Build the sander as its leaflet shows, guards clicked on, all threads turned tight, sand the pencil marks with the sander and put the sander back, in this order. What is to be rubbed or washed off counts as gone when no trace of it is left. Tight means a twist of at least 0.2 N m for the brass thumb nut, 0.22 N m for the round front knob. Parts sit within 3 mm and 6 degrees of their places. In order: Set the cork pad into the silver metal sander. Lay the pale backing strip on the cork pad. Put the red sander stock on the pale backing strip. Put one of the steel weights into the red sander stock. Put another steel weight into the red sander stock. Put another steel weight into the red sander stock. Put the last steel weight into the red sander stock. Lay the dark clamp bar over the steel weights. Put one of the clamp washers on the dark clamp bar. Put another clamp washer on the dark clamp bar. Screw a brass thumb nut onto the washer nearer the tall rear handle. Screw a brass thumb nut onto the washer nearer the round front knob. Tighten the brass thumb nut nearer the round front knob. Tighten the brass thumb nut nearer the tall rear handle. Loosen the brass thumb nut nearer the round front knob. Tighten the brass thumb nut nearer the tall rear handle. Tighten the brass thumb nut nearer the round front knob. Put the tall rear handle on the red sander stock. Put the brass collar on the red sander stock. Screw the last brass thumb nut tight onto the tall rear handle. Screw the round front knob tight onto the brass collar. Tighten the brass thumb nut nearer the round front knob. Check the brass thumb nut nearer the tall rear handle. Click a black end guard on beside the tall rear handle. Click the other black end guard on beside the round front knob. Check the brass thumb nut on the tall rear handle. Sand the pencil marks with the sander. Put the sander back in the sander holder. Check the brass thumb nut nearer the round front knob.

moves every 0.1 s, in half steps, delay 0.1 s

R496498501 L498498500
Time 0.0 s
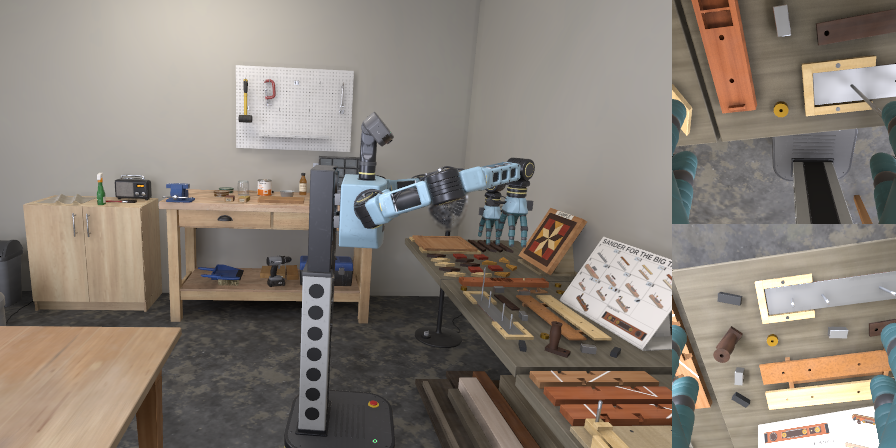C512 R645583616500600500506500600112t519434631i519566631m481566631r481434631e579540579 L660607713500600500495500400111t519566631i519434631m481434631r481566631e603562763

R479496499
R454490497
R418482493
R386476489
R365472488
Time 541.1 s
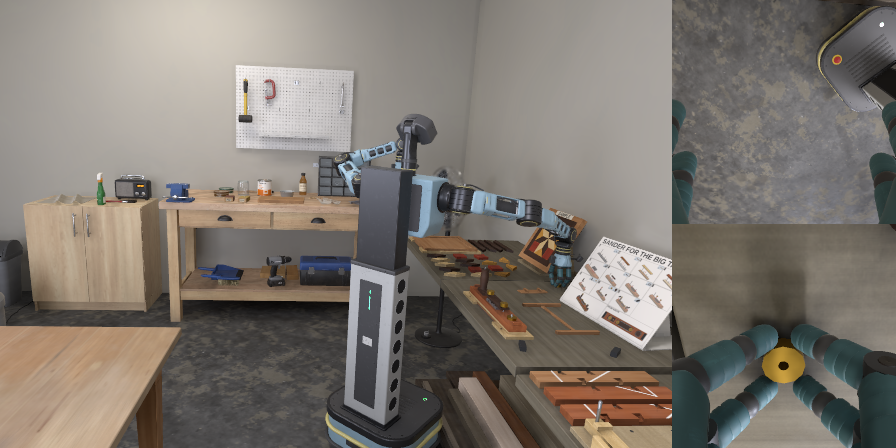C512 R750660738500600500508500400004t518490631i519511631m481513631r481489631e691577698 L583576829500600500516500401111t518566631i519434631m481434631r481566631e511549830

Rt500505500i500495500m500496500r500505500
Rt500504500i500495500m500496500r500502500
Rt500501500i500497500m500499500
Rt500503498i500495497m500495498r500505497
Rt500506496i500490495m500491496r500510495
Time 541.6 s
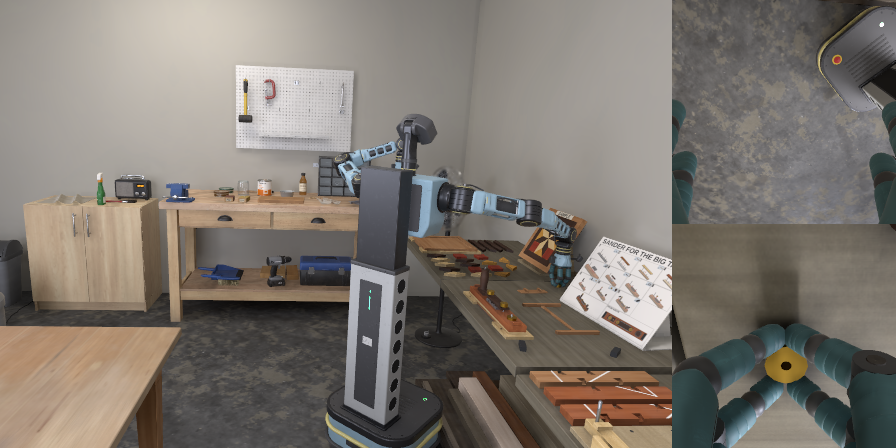C512 R750660738500600500508500400000t518494631i519507632m481509631r481492631e691577698 L583576829500600500516500401111t518566631i519434631m481434631r481566631e511549830

Rt500509495i500487493m500488494r500513494
Rt500508496
R496498499
hold
hold
hold
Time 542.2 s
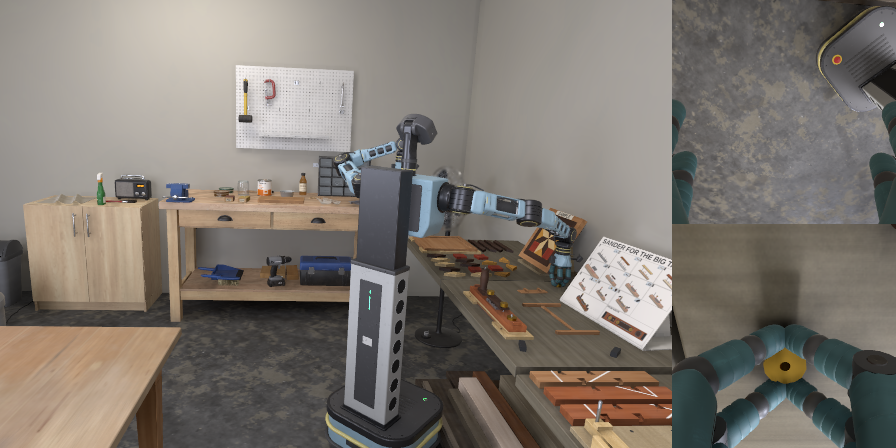C512 R750660738500600500508500400000t519495630i519506631m481507630r481495630e691577697 L583576829500600500516500401111t518566631i519434631m481434631r481566631e511549830

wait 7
R496488499
R496480499
R498466499
R494458501
R469462510
R439472521
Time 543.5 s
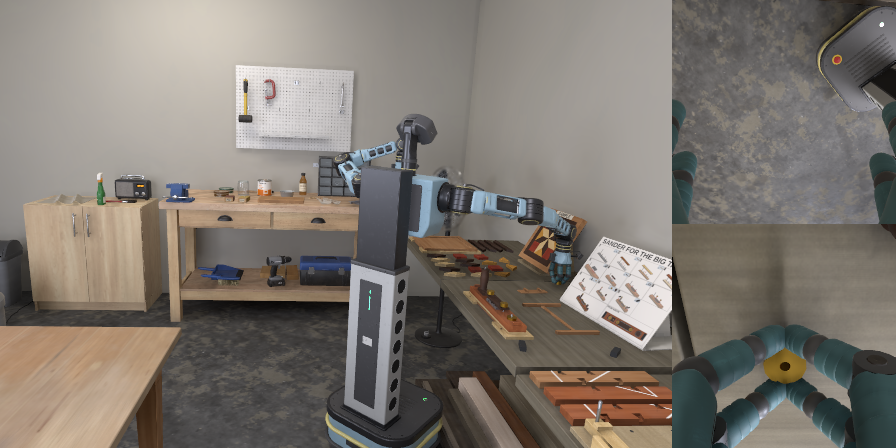C512 R750656738500600500508500400000t519495630i519506631m481507630r481495630e692574694 L583576829500600500516500401111t518566631i519434631m481434631r481566631e511549830

R400480539
R370482551
R350482560
R341482564
R337482565e501480498
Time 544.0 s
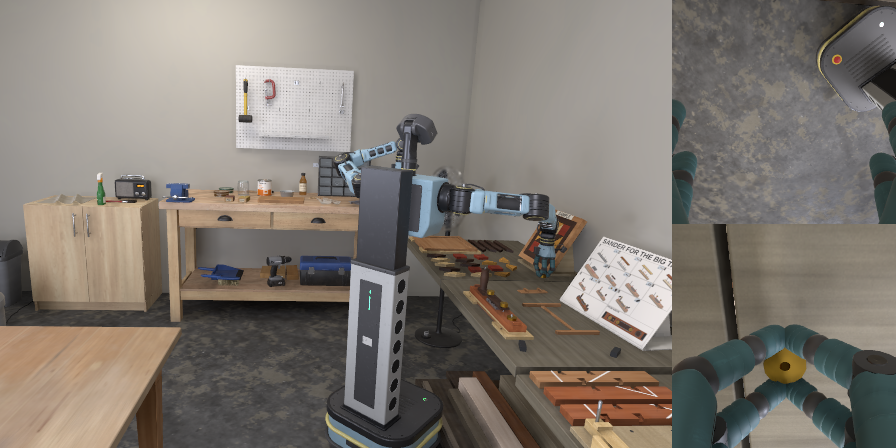C512 R729652747501600500508500400000t519495630i519506631m481507630r481495630e692569685 L583576829500600500516500401111t518566631i519434631m481434631r481566631e511549830

R335482566
R342482562500500502500
R353484557
R380486546
R410490535
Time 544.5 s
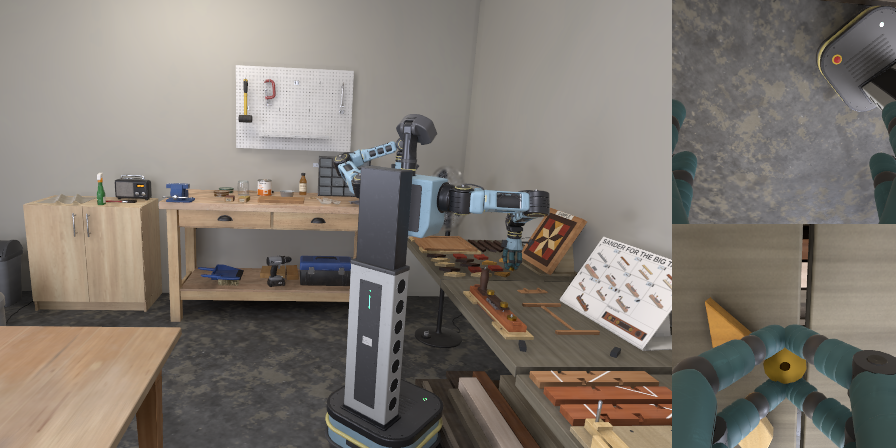C512 R699649759501600500508500400000t519495630i519506631m481507630r481495630e692566689 L583576830500600500516500401111t518566631i519434631m481434631r481566631e512549830

R445494520
hold
hold
R496498499
hold
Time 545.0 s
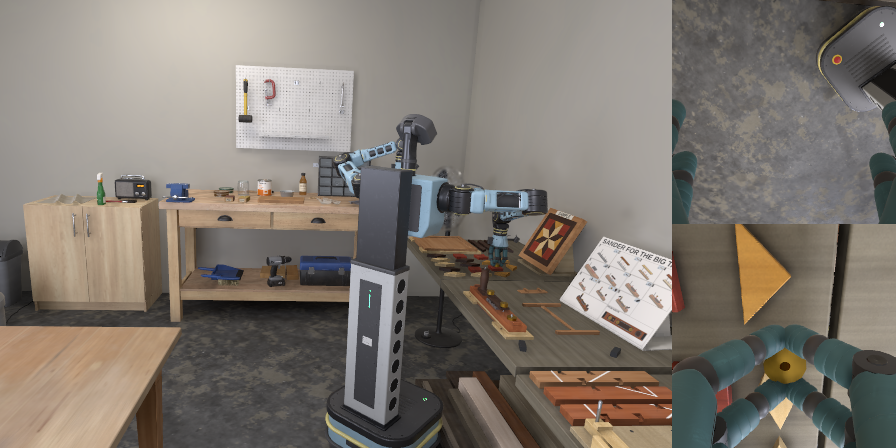C512 R690648763500600500508500400000t519495630i519506631m481507630r481495630e692566691 L583576830500600500516500401111t518566631i519434631m481434631r481566631e511549830

hold
B498498500
B493493500
B486486500
B478479500
B470472500
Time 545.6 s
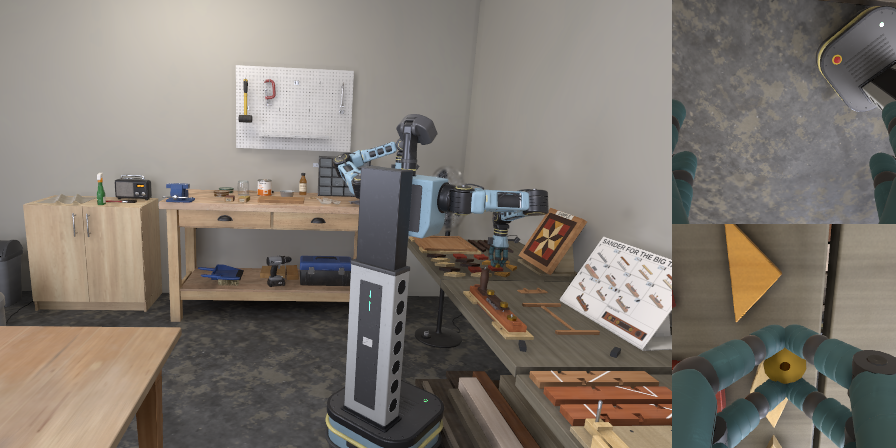C512 R690648758500600500508500400000t519495630i519506631m481507630r481495630e693566683 L583577825500600500516500401111t518566631i519434631m481434631r481566631e512549822

B463465500
B458460500
B455456500
B452453500
B450452500
